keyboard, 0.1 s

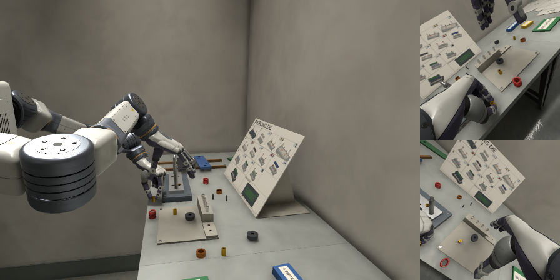R -115 267 732, 0 100 0, 97 0 25, 96, tips 15 -12 123, 21 106 124, 4 106 125, -13 107 122, -28 104 102. L -198 394 858, 1 98 -20, -98 4 17, 0, tips 15 -35 123, 16 -57 125, 7 -44 65, -10 -41 57, -22 -41 52. Base. Camera 1209, 0 22 98, 100 0 0

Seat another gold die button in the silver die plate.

L> r21 q1
